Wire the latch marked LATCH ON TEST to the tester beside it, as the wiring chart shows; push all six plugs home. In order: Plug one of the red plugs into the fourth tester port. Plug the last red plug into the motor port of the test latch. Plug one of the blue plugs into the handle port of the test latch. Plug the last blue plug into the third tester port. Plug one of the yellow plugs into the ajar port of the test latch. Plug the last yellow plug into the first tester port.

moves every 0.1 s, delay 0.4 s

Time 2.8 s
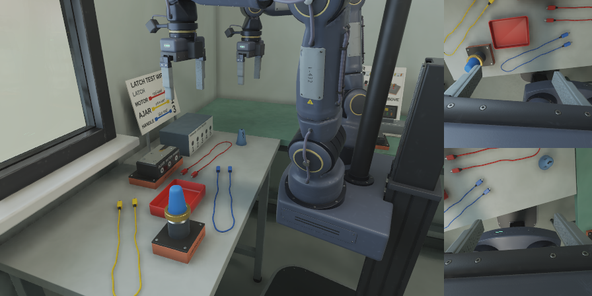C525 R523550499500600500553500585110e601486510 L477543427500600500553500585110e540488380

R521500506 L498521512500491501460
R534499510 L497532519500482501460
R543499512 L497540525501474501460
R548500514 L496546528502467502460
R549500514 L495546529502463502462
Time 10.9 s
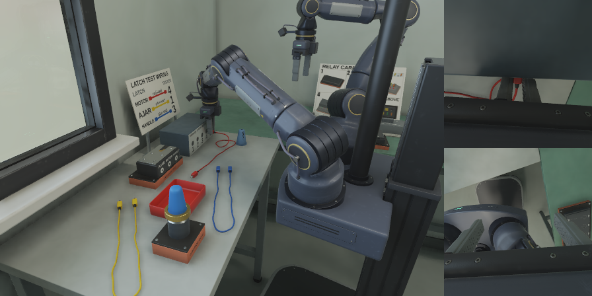C525 R572550513500600500553500585110e650497514 L488613537502600506534493594013e506531461

L491500502501499501500
hold
hold
L497500500
L501500499e497495494
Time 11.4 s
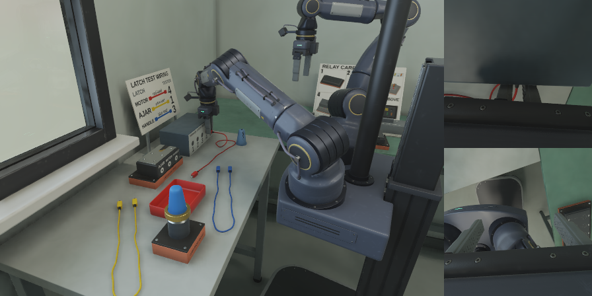C525 R572550513500600500553500585110e649497514 L486613538504600505535494594013e506533463

L503500498e497496496
hold
hold
hold
L502500498500500500519
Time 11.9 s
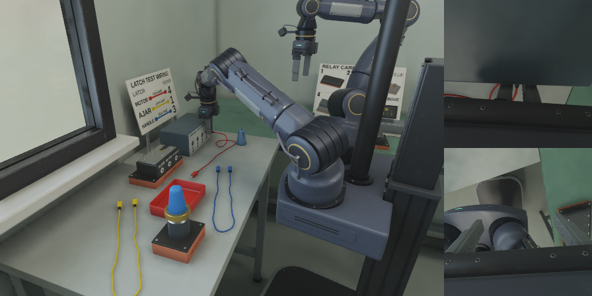C525 R572550514500600500553500585110e649497514 L486613538502600506534493594013e505533462

hold
hold
hold
hold
hold
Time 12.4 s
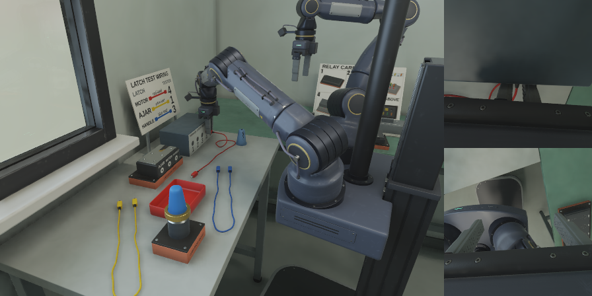C525 R572550514500600500553500585110e650497514 L486613538502600507534493594013e505532461

L501493498
L503482498500498500500
L505470492500491499500
L504461482499482499500
L499466468498475499500
L494483455498471499500
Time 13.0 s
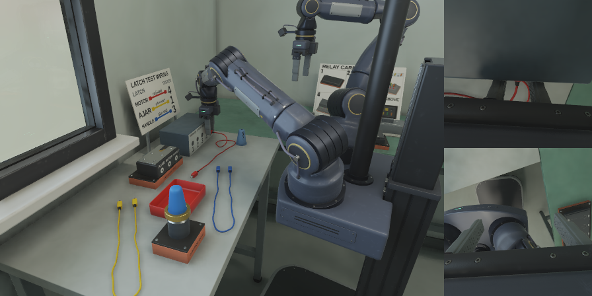C525 R572550514500600500553500585110e650497514 L487612538502600506534493594032e505531461

L489498447498471499500
L488504444498471499500
L489505444498471499500
L490505445498471499500
L490504444498471499500
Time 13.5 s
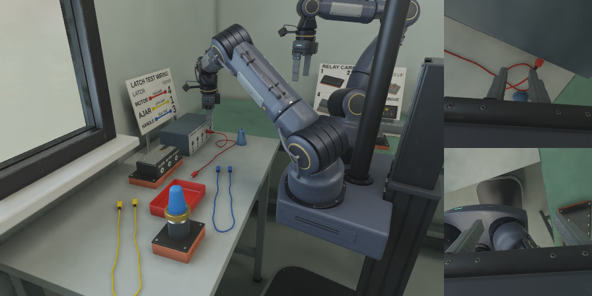C525 R572550514500600500553500585110e650497514 L486599523501600505495495600032e507517451

L491504446498472499500e503484468
L491504444498472500500
L491505444498472500500
L493507448499474500500
L494512453499478500500
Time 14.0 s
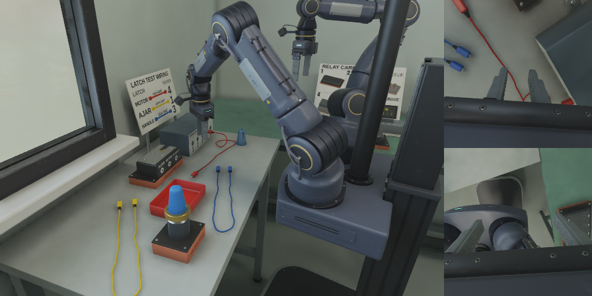C525 R572550513500600500553500585110e650497514 L481601494501600503445498584032e508504433

L495514463499483500500
L497513476499490500500
L499508487499496501500
L500504494
L500500499500500500500
